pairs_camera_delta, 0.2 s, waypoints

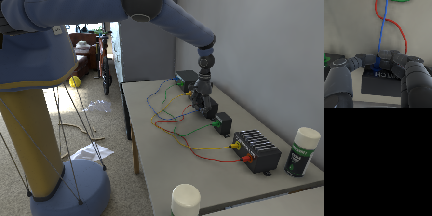R 200 15 1110, -2 89 46, -33 -44 83, 4, tips 0 -15 158, 15 10 158, -15 13 160. Base. Camera 571, 1 -88 -47

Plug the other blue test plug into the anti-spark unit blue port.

position x=+2 y=+0 z=+2 rotation rx=+0.0 ry=+0.0 rz=-0.1 grip=-4 thumb thumb_x=+0 thumb_y=+18 thumb_z=-11 index index_x=+0 index_y=-13 index_z=-7 middle middle_x=+0 middle_y=-16 middle_z=-10 | base forward=+0 left=+0 turn_left=+0.0
